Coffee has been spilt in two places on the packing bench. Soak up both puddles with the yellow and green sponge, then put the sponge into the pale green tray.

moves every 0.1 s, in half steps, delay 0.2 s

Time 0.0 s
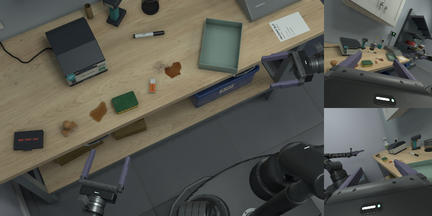C569 R595846421401507485486515598110e691843352 L458839343523507597597491477110e505807228

hold
R495498502501504498500
R486498502502508496500e501480487
R471496502501516492500e501466478
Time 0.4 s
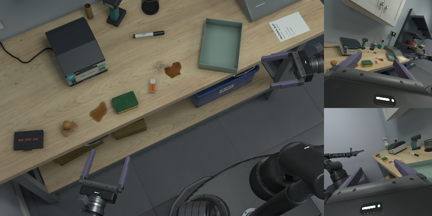C569 R594846421401508487488514598110e691842352 L458839343523507597597491477110e505807228

R456494504503524488496e501456465
R447494506505530485500e499452460
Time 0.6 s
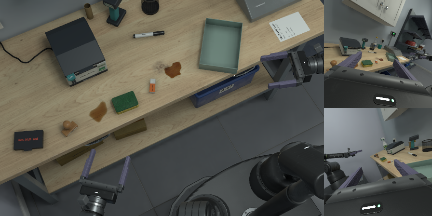C569 R591845422401510491493514599110e691839350 L458839343523507597597491477110e505806228

R441494508506532483497
R432494509504532482500
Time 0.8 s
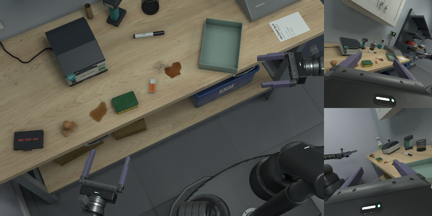C569 R584845422402518505508512599103e691833345 L458839343523507597597491477110e505807228

R422496508503530479497
R409500507502524477500
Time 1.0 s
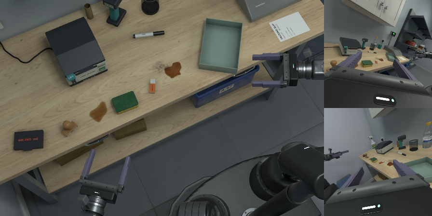C569 R576844423405525517520510598100e689826343 L458839343523507597597491477110e505807228

R401504505500518476496
R395508505498508475500
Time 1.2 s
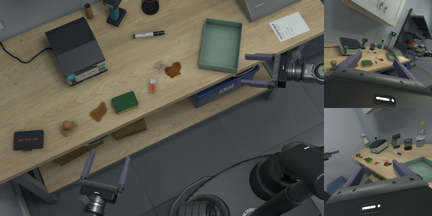C569 R569844424408531523527508596100e686815344 L458839343523507597597491477110e505807228

R394512502497500477497
R393514499498492479500e411418576
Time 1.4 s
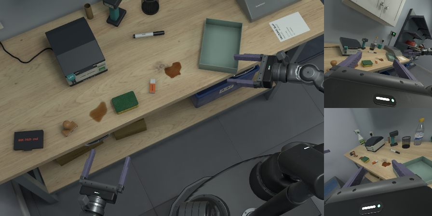C569 R554846425413542526531505595093e678802350 L458839343523507597597491477110e505807228

R393518498498486479500e404436580
R423514500500488487500e420452551
